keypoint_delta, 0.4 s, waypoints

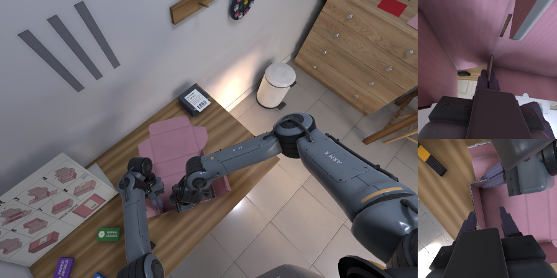R -127 827 55, -34 94 -8, -30 -3 95, 54. L -210 875 45, 19 78 -59, 95 0 31, 6. Base. Camera 927, 0 93 36, 100 0 0

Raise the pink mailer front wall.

R506555476494500523509502478 L501502499494501500507501504 B500500500
